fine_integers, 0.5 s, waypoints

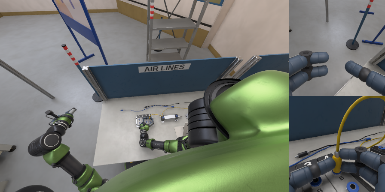R 376 -229 63, 57 -82 -5, -81 -57 12, 5, tips 0 -11 125, 12 11 130, -12 11 131. L 505 311 401, 75 34 -57, 42 -91 1, 24, tips 0 21 129, 12 -20 130, -12 -20 130. Base. Camera 93 -29 949, 49 -24 -84, -44 -90 0
37552,-22867,6296,17082,-7740,15234,472,0,-1051,12520,1151,1141,13015,-1151,1121,13114,50457,31070,40091,-25620,-5695,-13407,2362,0,2073,12898,1152,-2000,13019,-1151,-1999,13019,0,0,0

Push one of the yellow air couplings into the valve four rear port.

36354,-21179,7898,17095,-7714,15214,2177,0,-2120,12957,1152,1994,13068,-1151,2016,13050,50645,30929,40039,-25624,-5693,-13394,2407,0,2095,12907,1151,-2028,13032,-1151,-2028,13032,17,11,1
